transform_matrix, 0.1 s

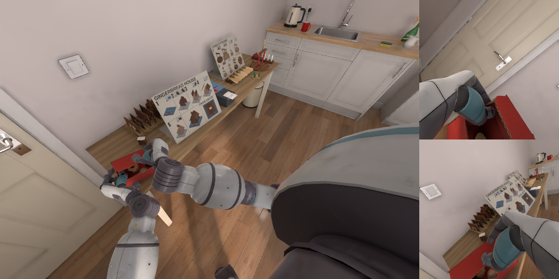R 610 -41 972, 62 52 -59, 64 -77 0, 14, tips 21 34 153, 23 82 155, 9 55 93. L 676 93 881, 95 -26 -15, -26 -96 1, 0, tips 24 -49 152, 25 -69 155, 9 -56 79. Base. Camera 136 -45 1507, 53 -38 -76, -58 -81 0
right matrix: 0.453 0.642 0.619 0.610 0.377 -0.767 0.519 -0.041 0.808 -0.002 -0.589 0.972; gripper: 0.014; thumb: 0.021 0.034 0.153; index: 0.023 0.082 0.155; middle: 0.009 0.055 0.093
left matrix: 0.150 -0.265 0.953 0.676 -0.036 -0.964 -0.262 0.093 0.988 0.006 -0.154 0.881; gripper: 0.000; thumb: 0.024 -0.049 0.152; index: 0.025 -0.069 0.155; middle: 0.009 -0.056 0.079
base: 0.000 0.000 0.000

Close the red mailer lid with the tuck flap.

right matrix: 0.461 0.638 0.616 0.612 0.382 -0.770 0.511 -0.009 0.801 0.000 -0.599 0.965
left matrix: 0.151 -0.267 0.952 0.676 -0.036 -0.964 -0.265 0.093 0.988 0.006 -0.155 0.881; thumb: 0.023 -0.055 0.150; index: 0.025 -0.063 0.153
